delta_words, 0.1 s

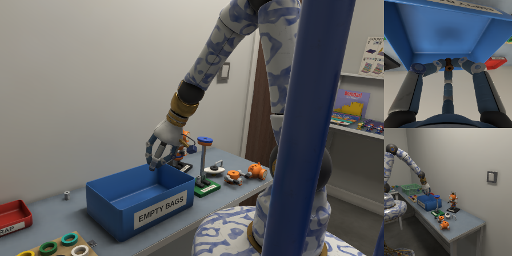R -93 349 788, -39 92 7, -85 -33 -42, 13, tips 0 -13 146, 15 8 147, -12 8 147. Base. Camera 1305, 2 28 96, 100 -6 0

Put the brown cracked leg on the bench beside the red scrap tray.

R left 51 up 1 near 22 cw 3 tipright 1 close 13t500504498i493496497m505499498 B500500500
